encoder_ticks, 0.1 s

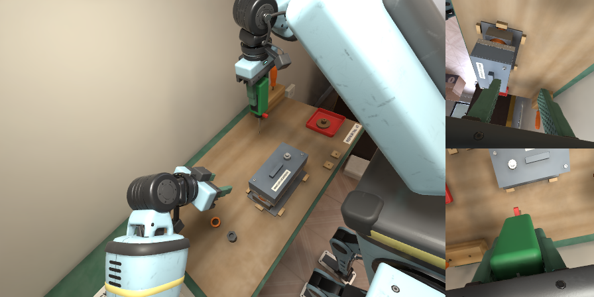R joints 138 17 -87 83 -68 102 -111, 492 -55 337, 0 0 -100, 0 100 0, 42. L joints 97 59 -57 113 112 -79 -38, 450 188 233, 0 -63 -78, 100 -1 0, 52. Torso joints 424. Base. Camera 210 320 706, 51 -37 -78, -74 -65 -17
3621,2244,1060,2991,1269,3212,784,42,3147,2724,1403,3339,3326,1154,1620,52,424,0,0,2048

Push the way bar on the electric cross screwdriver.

3625,2209,1058,3000,1280,3195,825,32,3178,2746,1385,3345,3288,1068,1627,52,425,0,0,2048
